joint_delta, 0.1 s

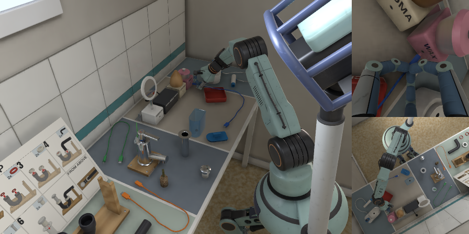R joints 66 41 80 60 38 -22, 358 -603 32, 55 -25 -80, 0 -95 30, 0, tips 0 -10 133, 5 3 131, -8 6 134. Torso joints 147. Base. Camera 198 724 855, 17 -77 -62, -98 -19 -3

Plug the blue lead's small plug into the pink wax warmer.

R495503492494497514499t500512491i489494491m514491488 B500500500
